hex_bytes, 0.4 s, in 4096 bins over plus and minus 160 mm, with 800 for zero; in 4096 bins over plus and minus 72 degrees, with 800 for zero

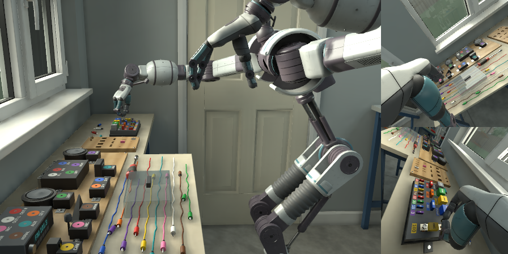R -358 425 1881, -3 100 -6, -42 -7 -90, 0, tips 24 46 133, 27 69 136, 9 56 79. L 85 117 921, 0 100 0, 100 0 -1, 119, tips 22 14 152, 30 -130 154, 6 -130 154. Base. Camera 487, 0 25 97, 100 0 0

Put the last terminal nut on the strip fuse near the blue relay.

7C97F082B80283D4E2FFF800800800800800800800800800800800800800800800000800800800800800800800800800800800800
